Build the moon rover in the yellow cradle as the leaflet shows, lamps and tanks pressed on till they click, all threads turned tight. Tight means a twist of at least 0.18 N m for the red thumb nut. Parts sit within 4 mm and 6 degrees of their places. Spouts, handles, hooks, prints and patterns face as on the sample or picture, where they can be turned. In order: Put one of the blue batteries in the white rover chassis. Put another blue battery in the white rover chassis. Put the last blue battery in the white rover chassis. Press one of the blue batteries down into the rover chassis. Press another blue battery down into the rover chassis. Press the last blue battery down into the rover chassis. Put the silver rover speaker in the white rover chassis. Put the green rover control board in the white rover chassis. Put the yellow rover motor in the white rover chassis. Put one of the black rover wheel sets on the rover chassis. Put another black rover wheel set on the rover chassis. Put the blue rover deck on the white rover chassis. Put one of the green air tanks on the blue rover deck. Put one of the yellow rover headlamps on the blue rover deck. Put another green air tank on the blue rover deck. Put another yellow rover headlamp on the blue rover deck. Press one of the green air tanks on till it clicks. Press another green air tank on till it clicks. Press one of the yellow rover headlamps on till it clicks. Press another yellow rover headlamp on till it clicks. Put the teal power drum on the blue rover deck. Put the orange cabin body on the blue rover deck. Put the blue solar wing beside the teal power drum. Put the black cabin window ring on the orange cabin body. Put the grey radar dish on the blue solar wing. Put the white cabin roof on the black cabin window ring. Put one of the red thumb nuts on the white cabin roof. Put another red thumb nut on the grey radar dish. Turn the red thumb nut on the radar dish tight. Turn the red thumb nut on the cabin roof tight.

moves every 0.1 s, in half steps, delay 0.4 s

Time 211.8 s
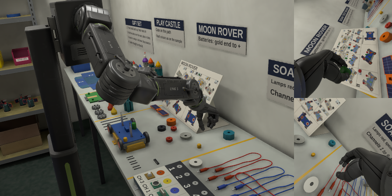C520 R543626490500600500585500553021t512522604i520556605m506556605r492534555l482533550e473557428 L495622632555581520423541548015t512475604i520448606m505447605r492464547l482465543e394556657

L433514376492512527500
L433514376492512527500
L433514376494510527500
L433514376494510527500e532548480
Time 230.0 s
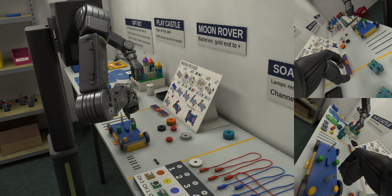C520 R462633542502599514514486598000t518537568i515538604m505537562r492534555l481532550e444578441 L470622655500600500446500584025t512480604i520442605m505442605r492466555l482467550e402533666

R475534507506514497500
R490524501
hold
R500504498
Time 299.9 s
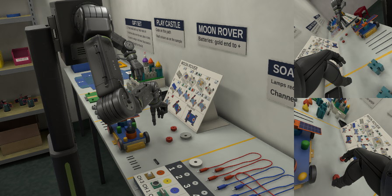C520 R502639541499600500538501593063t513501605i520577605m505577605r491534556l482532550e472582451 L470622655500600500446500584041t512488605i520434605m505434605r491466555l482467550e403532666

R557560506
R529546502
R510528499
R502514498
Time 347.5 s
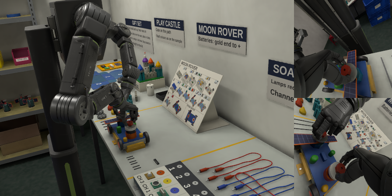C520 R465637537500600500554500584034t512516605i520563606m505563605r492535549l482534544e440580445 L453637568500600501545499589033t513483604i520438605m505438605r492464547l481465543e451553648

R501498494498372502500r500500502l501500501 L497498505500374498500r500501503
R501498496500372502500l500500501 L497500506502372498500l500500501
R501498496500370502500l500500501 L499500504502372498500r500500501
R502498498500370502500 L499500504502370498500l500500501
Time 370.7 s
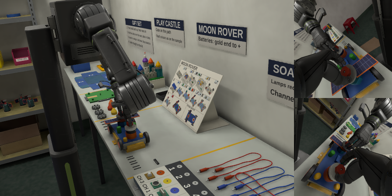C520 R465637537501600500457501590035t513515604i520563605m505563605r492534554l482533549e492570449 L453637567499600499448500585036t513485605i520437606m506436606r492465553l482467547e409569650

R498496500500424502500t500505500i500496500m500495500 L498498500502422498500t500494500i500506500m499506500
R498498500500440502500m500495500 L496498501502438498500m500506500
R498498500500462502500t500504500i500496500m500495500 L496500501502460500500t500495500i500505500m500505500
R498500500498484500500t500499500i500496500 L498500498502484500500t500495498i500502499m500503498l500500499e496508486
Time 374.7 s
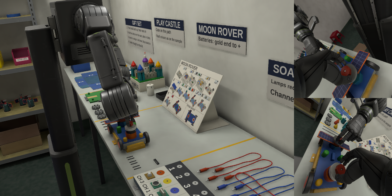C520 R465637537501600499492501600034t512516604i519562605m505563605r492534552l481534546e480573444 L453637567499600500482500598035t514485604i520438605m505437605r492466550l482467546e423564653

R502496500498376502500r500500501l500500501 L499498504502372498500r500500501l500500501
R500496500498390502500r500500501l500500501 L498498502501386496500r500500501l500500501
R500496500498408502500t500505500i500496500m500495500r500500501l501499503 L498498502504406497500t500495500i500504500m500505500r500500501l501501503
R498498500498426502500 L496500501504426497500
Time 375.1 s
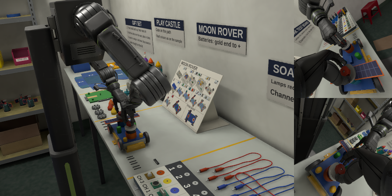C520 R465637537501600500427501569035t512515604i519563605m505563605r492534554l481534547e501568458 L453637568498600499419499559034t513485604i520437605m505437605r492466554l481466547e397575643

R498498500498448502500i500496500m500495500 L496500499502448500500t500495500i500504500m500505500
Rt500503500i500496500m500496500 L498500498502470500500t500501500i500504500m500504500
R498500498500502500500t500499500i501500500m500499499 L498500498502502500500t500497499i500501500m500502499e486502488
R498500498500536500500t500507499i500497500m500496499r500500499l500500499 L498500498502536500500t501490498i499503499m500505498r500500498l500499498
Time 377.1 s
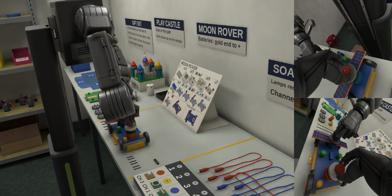C520 R465637537499600500540501592023t509520604i520556605m505555605r492533549l482533544e457579443 L453637568501600500530499595023t514480604i520444605m505444605r492466548l482467543e444557650

Rt507517495i499493498
L498498498500508500500
Rt506518495i499492498r499501499
hold
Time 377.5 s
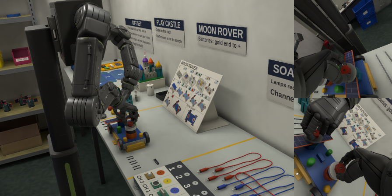C520 R465637537500600500583500556023t511521604i519557605m505556605r492535548l482534543e437583449 L453637568500600500577500564023t515479604i520443605m505443605r492465547l482466543e457555642

R496498503500498500500t504514496i500493498m501495498r500501500 Lt497487497i499505499m500507498r500499500
R496498503500492500500t501505499i500498499m500498499r501500500 L498498498500494500500t499496499i500502500m500502499
R496498503500486500500t500499500i500501500m500501500 L498498498500486500500t500501500i500499500m500499500r500501500
R496498503500480500500t500499500i500501500r500499500 L498500498500480500500t500501500i500499500m500499500r500501500
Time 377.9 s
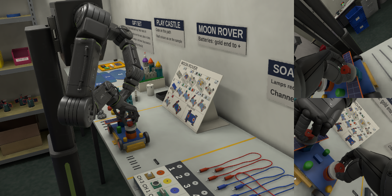C520 R465637537500600500586500550023t513521604i519557605m504555605r491536547l482535542e436583450 L453637568500600500580500560023t514479604i520443605m505443605r491465547l482465543e458555641

R496500503500474500500t500498500i500502500m500502500 L498500498500474500500t500501500i500498500m500498500
R496500501500458500500t500498500i500502500m500502500 L498500498500458500500t500502500i500497500m500498500
R496500501500438500500t500496500i500504500m500506500r500500501l500500501 L498500500500438500500t500503500i500496500m500496500
R498500500500414500500i500503500m501505500r500500503l500499503e626472464 L498500500500412500500t500503500
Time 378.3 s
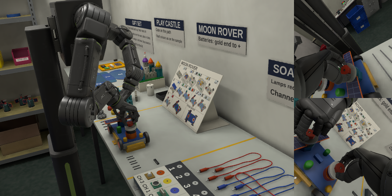C520 R465637537500600500584500554026t512519604i519559605m504557605r492536547l482535542e438583449 L453637568500600500577500563026t515481605i520442605m505441606r491465547l482465543e456555642

R500500500500396500500t500498500r500501504l500498505 L498500500500394500500i500499500m500497500r500500501l500500501
R500500498500384502500m501501500r500499505l500499503 L498498498500382500500t499501500l500501503
R499498496500380502500r500499503 L498498498498378500500r500501505l500501502
R501498496500378502500r499500503l501500501 L496498499498376498500t499500500r500501504l501501504
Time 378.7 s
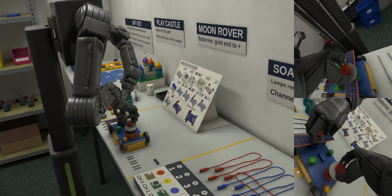C520 R465637537500600500567500575033t512516604i519562605m504561605r492535547l482535543e450581444 L453637568500600500558500581032t514483605i520438605m505438606r491465547l482465543e449556647

R501498496500378502500r500499503l501499503 L496498501500374498500t499500500i500499500m500501500l500500503
R501498496500378502500r500500502l500500501 L496498503500374498500r500500502
R501498496500378502500l500500501 L499500504502374498500r500500502
R504498497500378502500r500500501l500500501 L499500504502374498500l500500501
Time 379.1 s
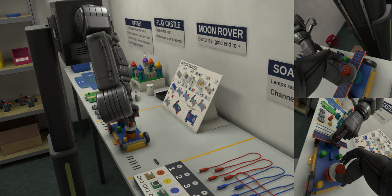C520 R465637537501600500507500600036t512515604i519563605m505564606r492534552l481533547e476574443 L453637568499600500496500600035t514485605i520438605m505436606r492466550l482466545e427563653

R502498500498378502500 L499500504502374498500r500500502
R502498500498390502500 L499498504502386498500e403552412
R500496500498404502500t500503500i500497500m500497500 L498498502501400496500t500497500i499503500m500504500l501501501
R500496500500422502500t500505500i500495500m500494500 L498498502502420498500t500495500i499505500m500506500r500500501
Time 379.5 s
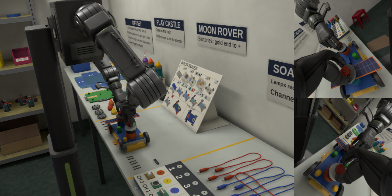C520 R465637537501600500441500581036t512515604i519563605m505564605r492534555l482533548e498567454 L453637568499600500432499573035t513485605i520437605m505437606r492466553l481466548e401573646

R498498500500438502500 L498500500502438498500t500495500i500505500m500506500
R498498498500460500500t500504500i500495500m500495500 L498500498502460500500t500495500i500505500
R498500500498486500500t500501500m500499500 L498500498502484500500t500498500i500501500m500503499
R498500500498522500500t501505499i500498499m500497499r500500499 L498500498502522500500t501491498i499503499m500506497r500500498l500500499
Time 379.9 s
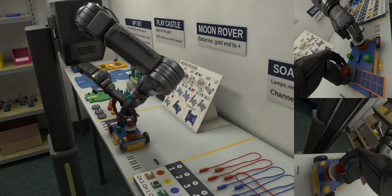C520 R465637537500600500406500533033t512516604i519562605m505562606r492534556l482533549e509566468 L453637568499600499402500519032t513484605i520438605m505439606r492466555l482467549e386581633

R498500498500558500500t501511498i500495499m500494498r500500497l500501498 L498500498502558500500t502484495i499506498m500509496l500500498e536474560
R500500498500592500500t501516496i499493498m500492497l501500498 L498500498502594500500t502482495i499508498m499510496r500500497
R498500498500616500500t502516496i499493498l501501498 L498498498500618500500t501482495i499508498m499510497l501500498
R498500498500630500500t503517495i499493498r500500498l501501498 L498498498500632500500r500500498l501499498
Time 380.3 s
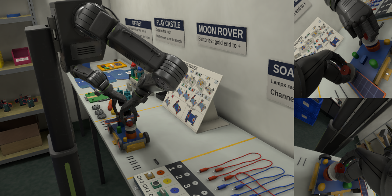C520 R465637537500600500401500513027t513519605i520558606m505558606r492534556l482533549e510566472 L453637568500600499400500498026t512481605i520441606m505442606r492466556l482467550e384582629

R498498498502636500500r500500498l500500498 L498498500498638500500r500500498e638430592
R495498497504638499500r500500498l500500498 L498498500498640500500m501509497r500500498l500500498
R496498499504640499500t504516496r500500498l500500498 L498498500498640500500
R496498499504640499500 L500498502498640500500t500482495i500505499r500500498l500500498
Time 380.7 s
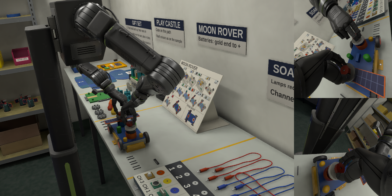C520 R465637537500600499420501560023t511521604i520557605m505556605r492534553l482533547e502566457 L453638568500600501413499549023t514479604i519444605m504443605r492467553l482467547e396575644

R496498499502640498500t506517496r500500498l500500498 L500498502498640500500
R496498499502640498500 L501498504500640502500e693432465
R497498496502640498500 L503498504500638502500i499503499m500507497r500499498l500499499
R495498497502628498500t507518495i499495499r500501499l500501499 L500498502500626502500
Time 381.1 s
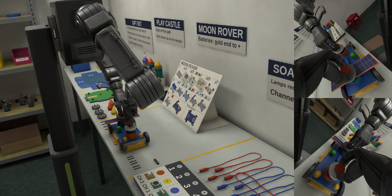C520 R465637537499600499486501599023t510520604i520556605m505555605r492534550l482534545e480573444 L452638568500600501475499597023t514481605i519445604m505445605r492467550l482467545e424564653

R496498499500608498500 L500496500498608502500t497481494i499505498l500499499
R496498499500572498500 L500498500498572502500
L500498498
Rt507516496i499492498r499501499 Lt497483495i499506499m500509497r500499499
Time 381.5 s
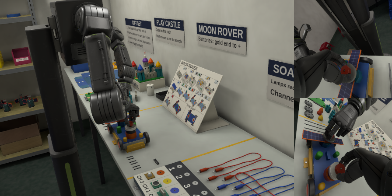C520 R465637537499600500560501580023t510520604i520556605m505556605r492534549l482534543e450581445 L453638568501600501551499586023t515480604i520444605m505444605r492466548l482466544e452555646

hold
L500498498500502500500
hold
hold
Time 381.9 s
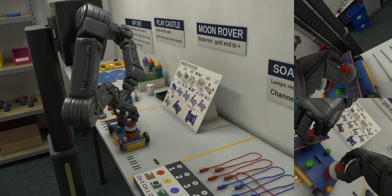C520 R465637537499600500586500551023t511521604i520557605m505556605r492535548l482535543e438583449 L453638568500600500580500560023t515479604i520443605m505443605r492466548l482465543e459554640

hold
R496498503500492500500t503508498i499496499m500497499 L498498498500492500500t498491498i500504499m500505498
R496498503500486500500t499500500i500499500m500499500 L498498498500486500500t500501500i500501500m500501500
R496498503500480500500t500499500i500501500m500501500 L498498498500480500500i500499500m500499500
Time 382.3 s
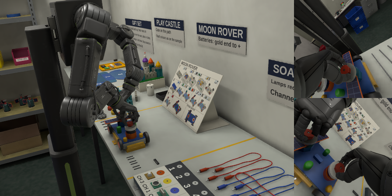C520 R465637537500600500586500550023t512521604i520557605m505556605r491535547l482535543e438583449 L453637568500600500580500559023t515479604i520443605m506443605r492465547l482465543e459554640

R496498503500474500500t500499500i500502500m500502500 L500498498500474500500t500501500i499498500m500498500
R496500503500456500500t501498500i500502500m500503500 L498500498500456500500t500501500i499497500m500498500e473498524
R496500501500438500500t501498500i500503500m500503500 L498500498500436500500t500502500i500497500m500498500
R498500500500412500500t501496500i500503500m500503500e625470467 L498500500500412498500t500504500i500496500m500497500
R500500498500394500500t500497500m500503500r500500501l500500501 L498500500500392498500i500498500
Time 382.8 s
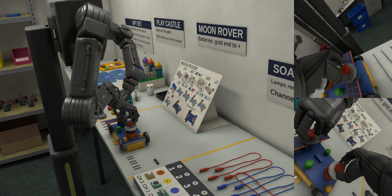C520 R465637537500600500582500557026t512519604i520559605m505558605r491535547l482535543e441583448 L453637568500600500575500566026t515481604i521442605m506441606r492465547l482465543e457555642

R500500498500382500500t500498500r500498503l501498502 L498498498498380500500t500502500m500497500r500500501l500500501
R499498496500378502500r500499505l500499504 L495498497498374500500t499500500m500499500r500501503l501502503
R499498496500378502500r500499503l500499503 L496498499498372498500r500501506l500502504
R501498496500376502500r500500502 L496498503500372498500t498500500l500501502
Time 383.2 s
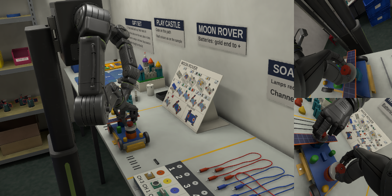C520 R465637537500600500555500584033t513516604i520562605m505561605r491535547l482535543e458579443 L453638568500600501545499589033t515484604i520438605m506438606r492465547l482465543e447555649

R502498498500376502500r500500502l500500503 L499500506502372498500l500500501
R504498497500376502500 L499500506502370498500t500499500i500499500r500500502l500500501
R504498497500376502500r500500502 L501500504502370498500l501501502
R502498498500378502500r500500502 L499498504502372498500r500500502
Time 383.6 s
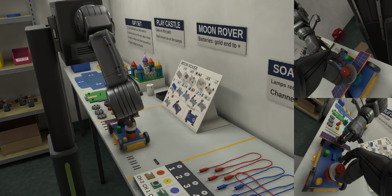C520 R465637537501600500488501599035t513515604i520563605m505563605r491534552l482533546e484572445 L453637567499600500476500597035t513485605i520437605m506437606r492466551l482467546e420565653

R500498500498388502500l501500501 L499498504502384498500e405554408
R500496500498402502500t500503500i500497500m500497500 L498498502502398498500t500497500i500503500m499504499l500500502
R500496500498422502500t500505500i500495500m500495500r500500501 L498500502502418498500t500495500i500505500m499506499
R498498500498438502500i500495500m500495500 L496500501504436497500t500495500i500505500m500506500
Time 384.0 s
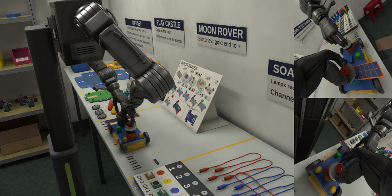C520 R465637537501600500426501568035t513515604i520563605m505563605r491534554l481533549e504566459 L453638568498600499417499556035t513485605i520437605m506437606r492466554l482467548e395576642

R498498498500462500500t500504500i500495500m500495500 L496500501504460499500t500495500i500505500m500504500
R498500498500484500500t500504500i500499500 L498500498502484500500t500497499i500501499m500501499
R498500498500522500500t500505499i500497499m500498499 L498500498502520500500t501490498i499504499m500505498r500500498l500499499e513492524
R498500498500558500500t501512497i499494498m500495498r500500498l500500498 L498500498502554500500t502484496i499507498m500508497l501500498
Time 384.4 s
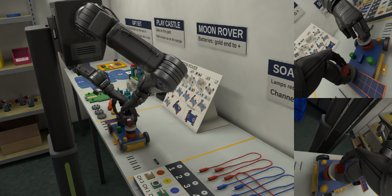C520 R465637537500600500402500520029t513518604i520559605m505559605r491534555l482533550e511565472 L453637568500600499400500504028t513482605i520440605m505441605r492466555l482468550e385582630

R498500498500594500500t502518495i499491498m500492497 L498500500500588500500t502483495r500500497l501500498
R498500498500618500500r500500497 L498500500500612500500t501483495i499508498m499509497l501500498
R498498498500632500500t503518495i499490498m500492497l501500498 L498498500500624500500r500500498l500500498
R498498498502638500500r500500498 L498498500498630500500t500483495m500509497r500500498l500500498e620436593
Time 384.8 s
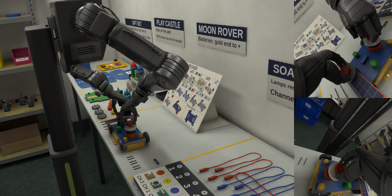C520 R465637537500600500401500516025t512520604i520558605m505557605r491534555l482533550e510565470 L453637568500600500400500499025t513480604i520442605m505442605r492466554l482467549e386582630

R498498498502640500500i499491498r500500498l501500498 L498498500498630500500r500500498l500500498
R496498499504640499500t504518495r500500498l500500498 L500498500498632500500
R496498499504640499500 L500498500498632500500r499500498l500500498
R498498498504642497500t506519495i499493498r500500498l500500498 L500498500498632500500e704418512
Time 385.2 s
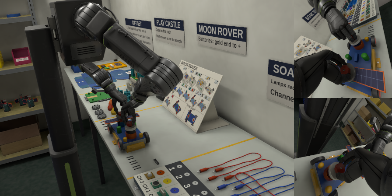C520 R465637537500600499432501573023t511520604i520556605m505556605r492534552l482533547e499567454 L453638568500600501418499558023t514479604i520444605m504443605r492466552l483467547e400574646

R498498498502644498500 L500498502498632500500i500504499m500506498r500499498l500499499
R497498496502642498500 L501498504500630500500e684430459
R497498496502628498500t508519495m499494498r500501498l500501499 L503498504500618502500
R495498497500608498500 L502498502500600502500t498480495r500499499l500499499
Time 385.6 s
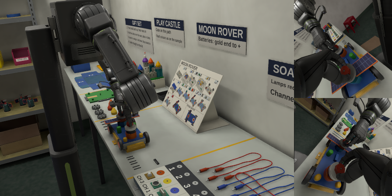C520 R465637537499600499504501600023t510519604i520555605m505555605r492534550l482533545e474575443 L452638568500600500480500598023t513481604i519445604m505445604r492466549l482467545e427563653

R496498499500572498500 L500498500500566502500
Rt507517496i498492498m500494498r500501499l500501499 Lt496483495i499507499m500508497
R496498501500516498500 L500498498500514500500
Rt506516496
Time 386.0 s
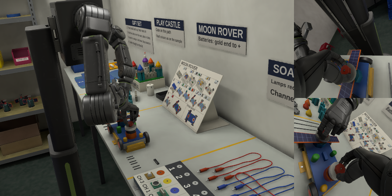C520 R465637537499600500572501570023t511520604i520556605m505556605r492534548l482534544e446583447 L453638568501600500549499587023t515479604i520444605m505444605r492465548l482466544e453553646

Rr500501500
hold
R496498501500496500500t503508498i499496499m500497499 L497498496500496500500t498492498i499504499m500505499
R496498501500488500500t501500500i501500500m500499500r500499500 L497498496500490500500t500501500i500501500m500501500
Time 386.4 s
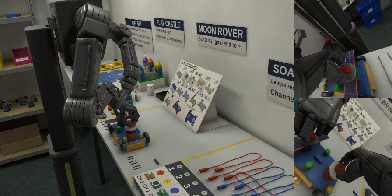C520 R465637537500600500586500551023t512521604i520557605m505556605r492535547l482535543e439584449 L453637568500600500566500575022t515478604i520443605m505443605r492465547l482466543e456553644

R496498501500482500500t500499500i500501500m500501500 L498498498500482500500i500499500m500499500
R496500501500478500500t500498500i500501500m500502500 L500500498500478500500t500501500i500498500m500498500
R496500501500466500500t500498500i499502500m500502500 L500500498500466500500t500501500i500497500m500497500
R498500500500448500500t500497500i500502500m500503500e573484474 L498500498500448500500t500502500i500497500m500497500
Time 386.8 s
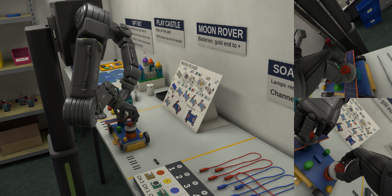C520 R465637537500600500585500552025t512520604i520558606m504557605r492536547l482535542e440584449 L453637568500600500565500576024t515480605i520443605m505442605r492465547l482466543e456553644

R498500500500424500500t500496500i500504500m500505500r500500503l500499503 L498500500500424500500t499504500i500495500m500497500r500501503l500500502
R498500500500402500500t501498500m501504500r500499503 L496500499498402500500t498503500i499497500l500501503
R498500498500386500500r500499506l500498505 L498498498498388498500m500498500r500502504l501502503
R500498498500378500500l500499502 L496498499498378498500r500501505l500501504
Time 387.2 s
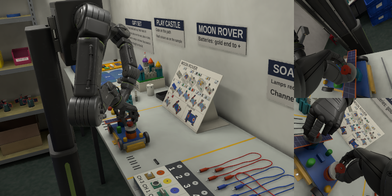C520 R465637537500600500574500567030t512517604i519560606m504560606r492535547l482535542e447582446 L453637568500600501550500587029t515482605i521440606m505439605r492465547l482466543e452554647

R501498496500376502500l500500501 L496498501500374498500t499500500
R501498496500374502500r500500503l501500503 L497500505500372498500
R501498496500374502500 L499500506502380498500l500500501
R504498497500374502500 L499500506502392498500r500500501l501500502
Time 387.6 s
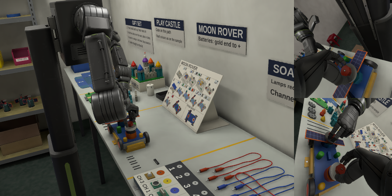C520 R465637537501600499522500598035t513515604i520563606m505564606r492534553l482533547e469576442 L453637567499600500492500600035t513485605i520437606m505437605r492467552l482467547e431561653

R504498497500374502500 L501498504502410498500t500494500i500506500m500506500
R504498499498374502500 L501500504502428498500t500489500m500511500
R502498500498380502500 L498500502502450498500t500495500i500506500m500505500
R500496500498392502500 L498500500502470498500t500500499i500506500m500503500
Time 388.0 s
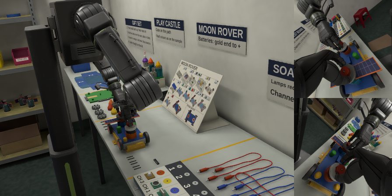C520 R464637537501600500452501588036t513515604i520563606m505564606r492534556l482533550e494569450 L452637568499600499431500572035t513485605i520437606m505437605r492467555l482467549e404571648

R500496500498410502500t500506500i500494500m500494500 L498500500502502498500t501492498i500504499m500505498
R498498500498428502500t500511500m500489500 L498500500500538500500t502479494i499509497m499511496r500499498l500500498e536480529
R498498500498450502500t500507500i500493500m500494500 L498500500500574500500t504468488i498514495m499516493r500500497
R498498500500472500500t500499500i500493500m500499500 L498500500500604500500t504467486i498515494m499517492l500500498
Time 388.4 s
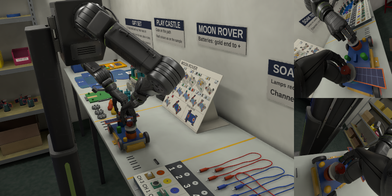C520 R465637537501600500408501538036t513515604i520564606m505564606r492534556l482533550e509564466 L453637568500600500411500546026t512481605i520442606m506442606r492467555l483467550e394576642

R498500500500504500500t500512497i500493498m500494497r500500499l500500499 L498498498500622500500t502468487i498515495r500500498l500500498
R500500498500538500500t500524492i499488496m500488495r500500497l500500498e494496469 L500498498500630500500r500500498e676428547
R500500498500574500500t500522493i499491496m500491496 L500498498498634500500t499469487r500500498l501500498
R497500496500604500500t501522493i498490497l500500498 L500498500500634500500r500500498
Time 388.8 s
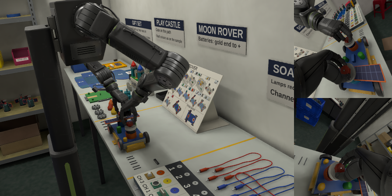C520 R465637537500600500400500506026t514519605i520558606m505558606r492534556l482533550e512564475 L453638568500600500431500572021t515478604i520444605m505444605r492466553l482467548e403572648

R497498496502622500500t503523492i498489497m499492497r500500498l501500498 L501498504500634500500i498513496m500514494r499500498l500500498e688426470
R495498497502632500500t505526490i497487496m499490496r500500498 L501498504502634500500e656450448
R496498499502634500500t506528489i497486496m499488496r500500498l500500498 L500498502500628502500t495468486i498514495r500499498l500500498
R496498499502636500500t508531487i497484494m500486494r500500498l500500498 L498498500498616502500
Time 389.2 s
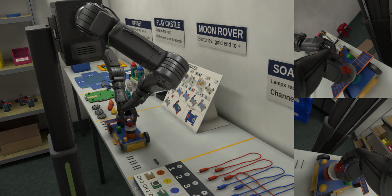C520 R465637537500600499408501538022t511521604i521557605m506555605r492534553l482533548e510564467 L452638568500600500499500600021t517479605i520445605m504445605r492467551l483467546e433560653

R496498501502636500500r500500498 L498498500498588502500
R496498501502638498500t510531487r500500498l500501498 L498498498498552502500t493469487i497515495r499499499l500499499
R496498499502638498500t512531486i497486495 L498498498
R498496498502640498500 L498498498500510500500
